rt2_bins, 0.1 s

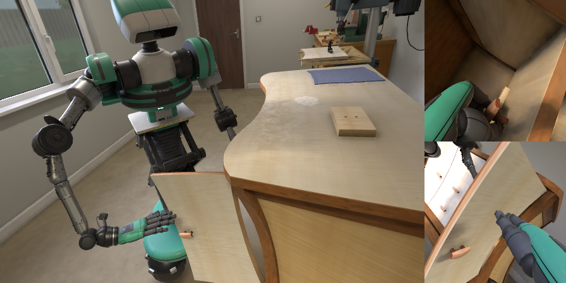R 413 -212 623, 10 58 -81, 16 79 59, 30, tips 55 104 75, 27 144 97, 4 154 102, -18 145 97, -40 123 85. L 619 302 617, 51 56 -66, -79 -1 -62, 0, tips 14 -39 123, 17 -52 124, 6 -46 61, -10 -43 56, -22 -42 51. Camera 1083 -253 1292, -81 37 -45, 47 88 -12

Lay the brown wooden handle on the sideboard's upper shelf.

0 128 128 128 128 128 128 177 128 128 128 128 128 128 128 128 128 128 128 128 128 128 128 128 128 129 128 128 128 233 128 135 129 127 122 129 128 130 131 128 129 130 128 128 128
